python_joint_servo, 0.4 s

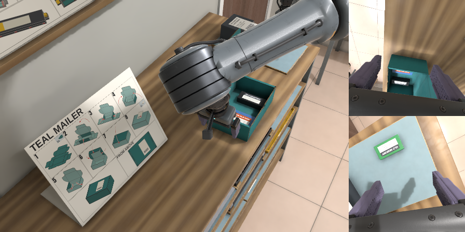R joints 54 64 -102 96 -54 -29 46, 322 -442 963, -2 -21 -98, -96 29 -4, 94. L joints 74 63 -126 120 -32 -15 44, 282 230 1032, 1 -34 -94, 100 4 0, 94. Torso joints 700. Base. Camera -25 941 1872, 38 -58 -72, -84 -55 -1
right.servo_j([0.948, 1.122, -1.782, 1.683, -0.937, -0.511, 0.811])
right.gripper.move(0.094)
left.servo_j([1.295, 1.108, -2.194, 2.101, -0.553, -0.270, 0.766])
left.gripper.move(0.094)
torso.move(0.700)
base.move(0.000, 0.000, 0.000)

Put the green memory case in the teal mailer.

right.servo_j([1.001, 1.175, -1.881, 1.505, -0.803, -0.411, 0.378])
left.servo_j([1.297, 1.110, -2.194, 2.103, -0.556, -0.271, 0.767])
torso.move(0.699)
